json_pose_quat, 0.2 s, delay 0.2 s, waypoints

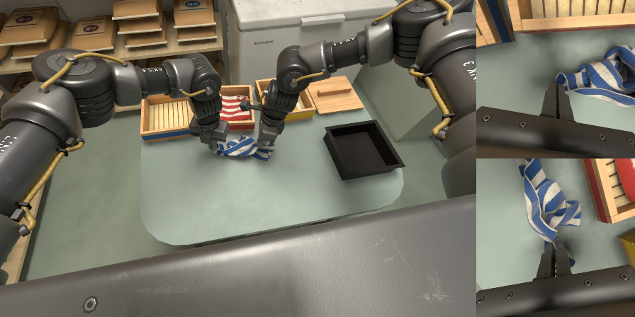R 502 -158 67, 0 18 -98, 95 -29 -5, 4. L 529 0 51, -1 0 -100, -41 -91 0, 2. Camera 115 -12 682, 48 -9 -87, -18 -98 0
{"right": {"position": [0.502, -0.158, 0.067], "rotation": [0.074, -0.802, -0.590, -0.054], "gripper": 0.004}, "left": {"position": [0.529, 0.000, 0.051], "rotation": [0.000, 0.977, -0.212, -0.003], "gripper": 0.002}}

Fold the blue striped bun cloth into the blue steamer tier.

{"right": {"position": [0.505, -0.157, 0.078], "rotation": [0.048, -0.819, -0.570, -0.037], "gripper": 0.000}, "left": {"position": [0.526, 0.009, 0.067], "rotation": [0.000, 0.966, -0.258, -0.003], "gripper": 0.000}}
